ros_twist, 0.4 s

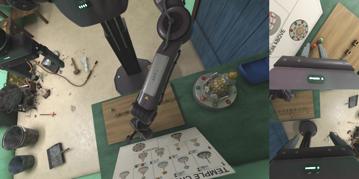R 363 -202 456, 0 0 -100, 0 -100 0, 110. L 608 -13 43, 17 -29 -94, -87 -50 0, 30. Base. Camera 640 101 778, -35 -10 -93, 23 95 -19

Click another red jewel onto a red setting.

right_twist: {linear: {x: 0.000, y: 0.000, z: 0.000}, angular: {x: 0.00, y: 0.00, z: 0.00}}
right_gripper: {position: 0.110}
left_twist: {linear: {x: -0.001, y: 0.002, z: -0.032}, angular: {x: 0.00, y: 0.00, z: 0.00}}
left_gripper: {position: 0.030}
cmd_vel: {linear: {x: 0.000, y: 0.000}, angular: {z: 0.000}}
